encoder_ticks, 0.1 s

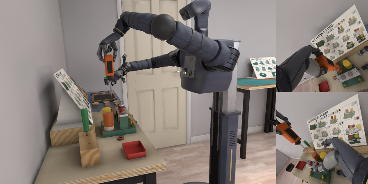R joints 51 78 -56 116 119 -24 34, 509 -196 253, -1 91 -42, 100 1 0, 85, tips 15 -4 125, 24 97 126, 6 97 125, -10 40 66, -21 39 60. L joints 114 11 -83 85 76 -94 75, 556 -35 394, 1 -2 -100, -100 -3 -1, 36, tips 15 -22 124, 23 -73 125, 5 -73 125, -10 -43 56, -22 -42 51. Torso joints 737. Base. Camera 644 990 426, -22 -95 -20, -97 23 -5
2623,2935,1408,3367,3399,1777,2431,85,15,-4,125,24,97,126,6,97,125,-10,40,66,-21,39,60,3341,2176,1107,3017,2913,982,2900,36,15,-22,124,23,-73,125,5,-73,125,-10,-43,56,-22,-42,51,737,0,0,2048

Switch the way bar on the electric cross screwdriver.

2623,2935,1408,3367,3399,1777,2432,85,15,-3,124,24,97,125,6,97,125,-10,40,66,-21,39,60,3341,2109,1111,3007,2910,967,2949,21,18,-50,115,22,-57,121,5,-58,120,-10,-43,55,-21,-41,51,736,0,0,2048
